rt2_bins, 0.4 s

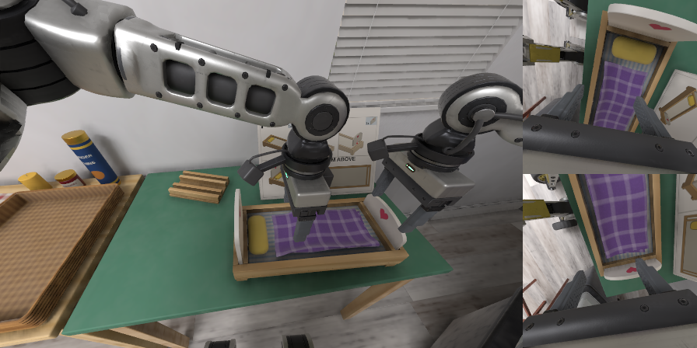R 331 -284 196, 1 0 -100, 100 3 1, 80. L 326 -81 196, 0 0 -100, 100 3 0, 80. Base. Camera 124 -5 482, 75 -4 -66, -6 -100 0

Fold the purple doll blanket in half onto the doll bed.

0 128 123 146 128 128 128 70 128 133 146 128 128 128 69 128 128 128
